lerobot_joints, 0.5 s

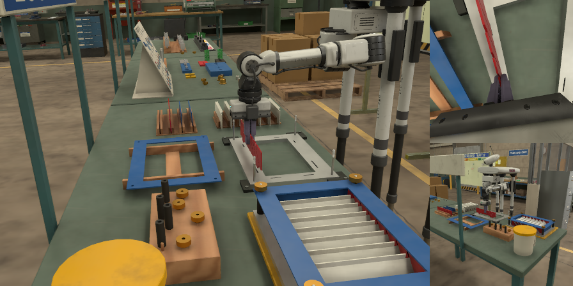R joints -87 103 94 88 77 86 89, 655 382 68, 0 0 -100, -100 -1 0, 3. Torso joints 687. Base. Camera 881 1482 488, -10 -93 -36, -99 12 -3
{"j1.pos": -86.8, "j2.pos": 102.6, "j3.pos": 94.2, "j4.pos": 87.9, "j5.pos": 77.3, "j6.pos": 86.3, "j7.pos": 89.5, "grip.pos": 2, "t1.pos": 687.0, "forward.pos": 0.0, "left.pos": 0.0, "turn_left.pos": 0.0}

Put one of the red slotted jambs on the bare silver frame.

{"j1.pos": -86.4, "j2.pos": 101.3, "j3.pos": 95.4, "j4.pos": 87.7, "j5.pos": 78.5, "j6.pos": 85.1, "j7.pos": 89.4, "grip.pos": 0, "t1.pos": 687.1, "forward.pos": -0.2, "left.pos": 0.2, "turn_left.pos": 0.0}
